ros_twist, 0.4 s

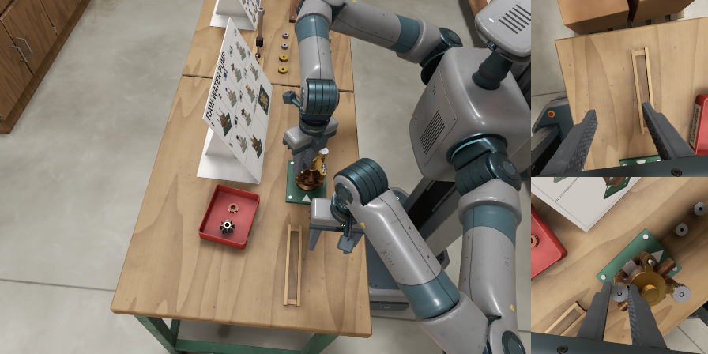R 496 149 127, 0 0 -100, -83 -56 0, 24. L 451 396 171, 0 0 -100, 100 -6 0, 67. Base. Camera 633 735 944, -4 -56 -83, -100 -2 6

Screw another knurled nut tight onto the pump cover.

right_twist: {linear: {x: 0.001, y: -0.001, z: -0.001}, angular: {x: 0.01, y: -0.01, z: -0.10}}
right_gripper: {position: 0.000}
left_twist: {linear: {x: 0.000, y: 0.000, z: 0.000}, angular: {x: 0.00, y: 0.00, z: 0.00}}
left_gripper: {position: 0.067}
cmd_vel: {linear: {x: 0.000, y: 0.000}, angular: {z: 0.000}}
